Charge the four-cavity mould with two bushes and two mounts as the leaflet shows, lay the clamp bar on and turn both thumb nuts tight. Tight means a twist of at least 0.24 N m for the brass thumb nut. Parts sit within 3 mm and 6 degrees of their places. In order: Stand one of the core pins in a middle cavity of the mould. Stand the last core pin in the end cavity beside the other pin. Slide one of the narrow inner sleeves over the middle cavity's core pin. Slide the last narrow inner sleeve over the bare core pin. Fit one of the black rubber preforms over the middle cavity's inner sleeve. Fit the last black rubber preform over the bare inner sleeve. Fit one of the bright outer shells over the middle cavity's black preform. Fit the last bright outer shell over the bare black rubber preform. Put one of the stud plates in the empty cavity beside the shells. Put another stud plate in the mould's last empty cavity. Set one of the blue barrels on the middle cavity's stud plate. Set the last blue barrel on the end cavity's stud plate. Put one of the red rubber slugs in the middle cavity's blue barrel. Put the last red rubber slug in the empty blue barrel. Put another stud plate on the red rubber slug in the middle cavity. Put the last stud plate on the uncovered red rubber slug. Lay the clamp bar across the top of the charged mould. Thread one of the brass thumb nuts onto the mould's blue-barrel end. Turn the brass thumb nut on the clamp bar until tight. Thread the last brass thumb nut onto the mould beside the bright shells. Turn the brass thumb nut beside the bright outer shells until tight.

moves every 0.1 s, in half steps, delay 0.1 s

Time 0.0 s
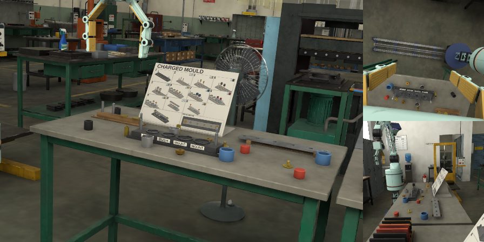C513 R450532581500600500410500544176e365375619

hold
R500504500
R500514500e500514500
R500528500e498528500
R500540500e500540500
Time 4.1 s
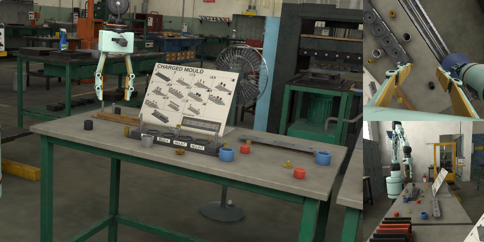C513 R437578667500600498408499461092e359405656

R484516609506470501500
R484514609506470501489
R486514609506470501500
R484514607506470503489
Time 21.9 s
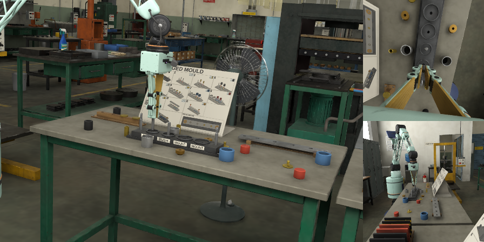C513 R477594670500600500456500410010e395425660

hold
R500502500
R500504500
R502506498
R502508498
R500508500
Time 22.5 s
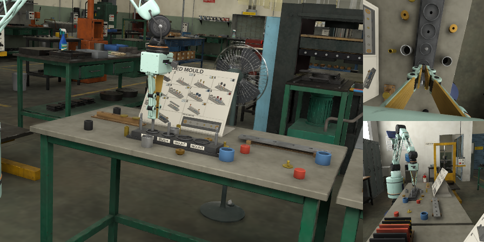C513 R477595670500600500456500410010e396425660

R500510500
R500510500
R500510500
R498508500
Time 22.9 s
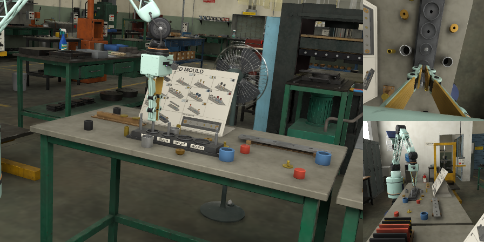C513 R477597670500600500456500410010e397426660

R498508500
R500510500
R500510500
R500512500
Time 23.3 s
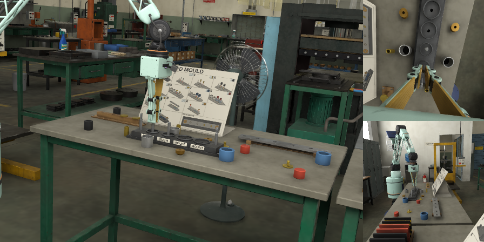C513 R477599670500600500456500410010e398427660

R500510500
R500508500
hold
hold
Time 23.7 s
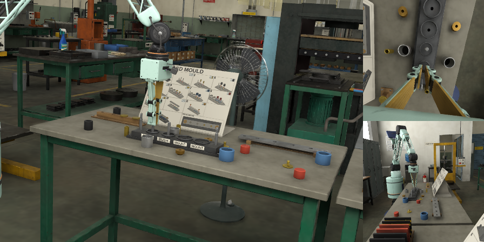C513 R477601670500600500456500410010e400428660

R500502500500500500514
R500502500500500500513
hold
hold
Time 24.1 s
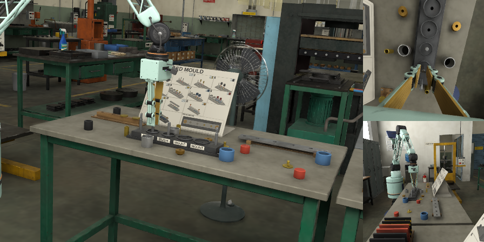C513 R477601670500600500456500410023e400428660

R500494500
R500486500
R500476500
R500468500
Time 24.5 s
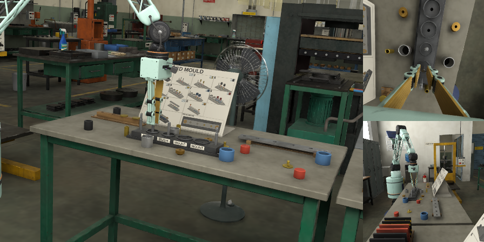C513 R477599670500600500456500410023e399427660

R505464507
R514462516
R531474533500514500507
R545492549500536500500
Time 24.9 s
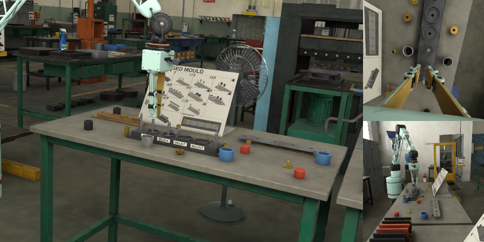C513 R479592672500600500455500411023e395425661

R559510565500550500513
R567518572500550500500
R567524572502548500506
R565528569502550498500
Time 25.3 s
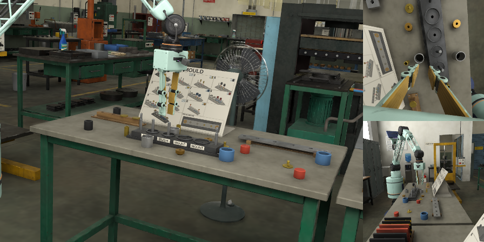C513 R492593686499600499428499431040e402431668

R556530558502544496500
R543530547502528496500
R527530529502512496500
R513526513
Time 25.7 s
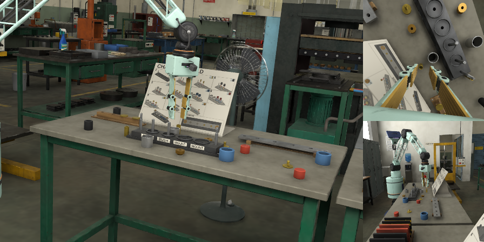C513 R502599697499600499412498453043e412441675

R504518502502500496503
R500508500502500496503
R498502500500500498503
hold
